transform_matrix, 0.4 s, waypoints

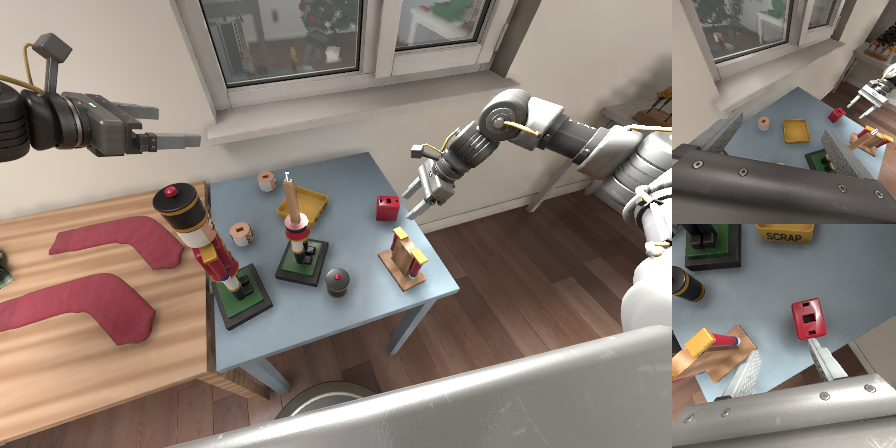R 549 -303 101, 10 43 -90, 97 -23 0, 66. L 593 184 362, 62 -63 -48, -74 -67 -8, 110. Base. Camera 124 -15 610, 61 -13 -78, -20 -98 0
right matrix: 0.209 0.973 0.100 0.549 0.872 -0.231 0.432 -0.303 0.443 -0.003 -0.896 0.101; gripper: 0.066
left matrix: 0.268 -0.740 0.617 0.593 -0.404 -0.668 -0.625 0.184 0.875 -0.082 -0.477 0.362; gripper: 0.110
base: 0.000 0.000 0.000

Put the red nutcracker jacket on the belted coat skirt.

right matrix: 0.218 0.971 0.103 0.581 0.873 -0.241 0.424 -0.289 0.436 -0.002 -0.900 0.105
left matrix: 0.268 -0.740 0.617 0.592 -0.404 -0.668 -0.625 0.184 0.875 -0.082 -0.478 0.362
